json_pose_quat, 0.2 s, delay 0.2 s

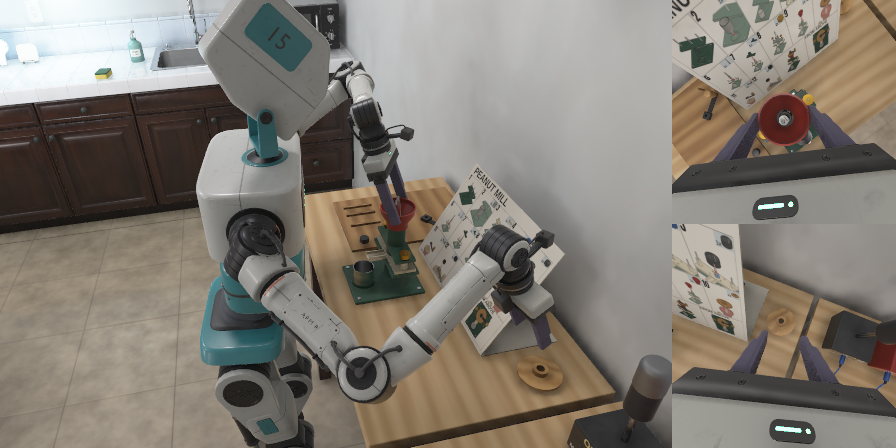R 572 -334 181, 39 16 -91, 36 -93 0, 60. L 380 58 224, 31 -12 -94, -37 -93 0, 90. Base. Camera 171 -1033 924, 4 83 -56, 100 -7 -3
{"right": {"position": [0.572, -0.334, 0.181], "rotation": [0.042, -0.960, -0.178, -0.212], "gripper": 0.060}, "left": {"position": [0.380, 0.058, 0.224], "rotation": [0.033, 0.969, -0.183, 0.164], "gripper": 0.090}, "base": [0.000, 0.000, 0.000]}

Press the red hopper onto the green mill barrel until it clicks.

{"right": {"position": [0.573, -0.333, 0.181]}, "left": {"position": [0.379, 0.059, 0.211], "rotation": [0.031, 0.969, -0.184, 0.161], "gripper": 0.080}}
